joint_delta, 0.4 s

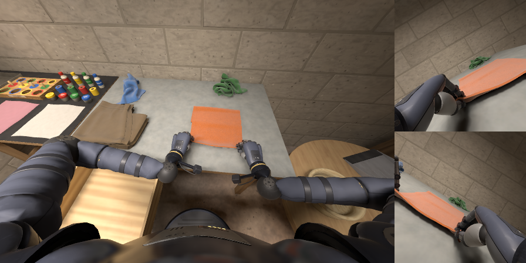R joints 45 63 -102 132 -43 -72 116, 439 -196 827, 61 14 -78, 79 -4 61, 0, tips 16 44 124, 20 53 126, 4 47 126, -12 47 122, -28 50 110. L joints 61 34 -112 120 -29 -78 114, 480 31 826, 57 -25 -78, -79 10 -60, 0, tips 14 -41 125, 22 -52 126, 2 -50 125, -13 -47 122, -28 -49 109. Torso joints 661. Base. Head 0 53. Camera 124 0 1365, 61 0 -80, 0 -100 0

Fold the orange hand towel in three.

R499499501501504500500501t502524488i499484493m501494496r500503500l500502500 L499500500501499499500501t505472486i497516493m502506496r500497500l500497501 B500500500 E500500
